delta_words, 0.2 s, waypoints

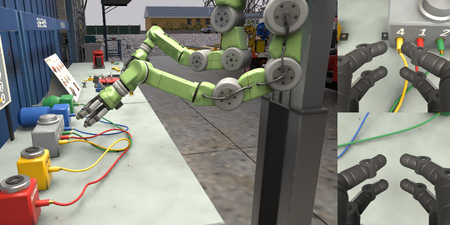R -214 228 1445, -57 77 -29, -45 0 89, 16, tips 18 -16 147, 18 16 147, -18 16 147, -18 -16 147. L -294 297 946, -78 60 -17, -22 0 98, 16, tips 18 16 146, 18 -16 146, -18 -16 147, -18 16 147. Base. Camera 427, 0 28 96, 100 1 0

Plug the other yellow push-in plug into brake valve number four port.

R left 1 near 1 tipaway 0 open 1t500499500i500501500m500500500r500499500 L right 40 up 14 near 43 tipaway 1 cw 1 tipright 3 open 1t500500500i500500500m500500500r500499500 B500500500
